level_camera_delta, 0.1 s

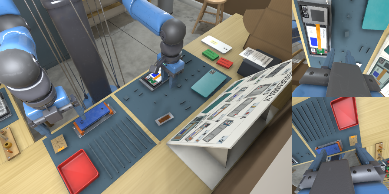R -260 445 244, 0 100 0, -84 0 -55, 94. L 68 522 467, 0 100 1, 59 1 -81, 37. Base. Camera 581, -4 80 60, 100 4 0

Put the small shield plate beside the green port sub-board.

R500500500 L492500446499504500500 B500500500
